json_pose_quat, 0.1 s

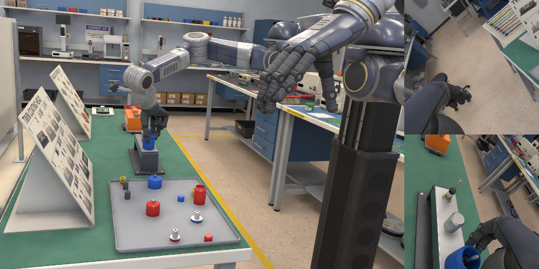R 474 -316 974, -1 0 -100, -59 -81 1, 33, tips 11 22 124, 23 73 125, 5 67 125, -10 43 56, -22 42 51. L 362 381 1226, 0 0 -100, -100 0 0, 96, tips 15 12 123, 21 -106 124, 4 -106 125, -13 -107 122, -28 -104 102. Base. Camera 663 867 1314, -29 -92 -26, -96 28 8
{"right": {"position": [0.474, -0.316, 0.974], "rotation": [0.004, 0.950, -0.311, -0.006], "gripper": 0.033, "thumb": [0.011, 0.022, 0.124], "index": [0.023, 0.073, 0.125], "middle": [0.005, 0.067, 0.125], "ring": [-0.010, 0.043, 0.056], "little": [-0.022, 0.042, 0.051]}, "left": {"position": [0.362, 0.381, 1.226], "rotation": [0.001, 0.706, -0.709, -0.002], "gripper": 0.096, "thumb": [0.015, 0.012, 0.123], "index": [0.021, -0.106, 0.124], "middle": [0.004, -0.106, 0.125], "ring": [-0.013, -0.107, 0.122], "little": [-0.028, -0.104, 0.102]}, "base": [0.000, 0.000, 0.000]}

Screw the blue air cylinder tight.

{"right": {"position": [0.476, -0.316, 0.974], "rotation": [0.003, 0.951, -0.309, -0.005], "gripper": 0.045, "thumb": [0.014, 0.015, 0.124], "index": [0.023, 0.080, 0.125], "middle": [0.005, 0.076, 0.125], "ring": [-0.010, 0.041, 0.058], "little": [-0.022, 0.041, 0.053]}, "left": {"rotation": [0.000, 0.706, -0.709, -0.002]}}
